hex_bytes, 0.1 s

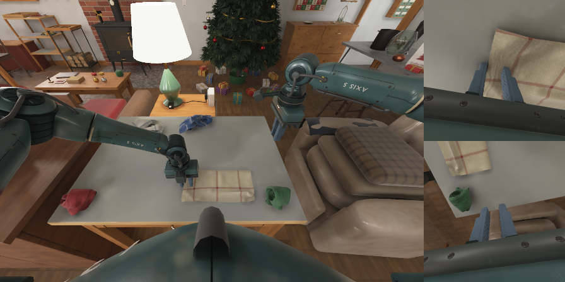R 213 349 379, 0 100 0, -1 0 100, 18. L -100 548 313, 4 100 0, 100 -4 1, 26. Base. Head 0 45. Camera 1321, 0 71 71, 100 0 0

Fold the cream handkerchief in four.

800800800800800800D6B800800800800800800D44800800800800800
